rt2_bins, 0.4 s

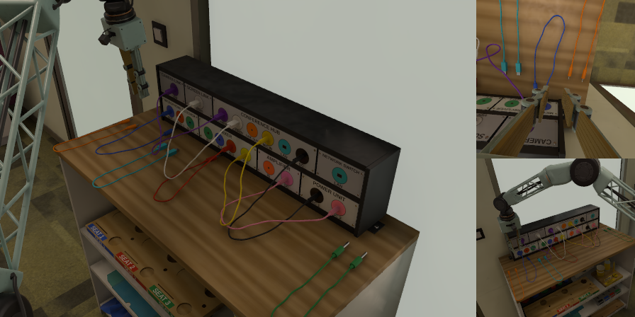R 693 -725 162, -1 -13 -99, 100 -6 -1, 32. Base. Camera -547 -4 817, 61 -57 -56, -69 -73 0

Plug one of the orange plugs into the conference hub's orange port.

0 158 153 73 128 127 123 209 128 128 128
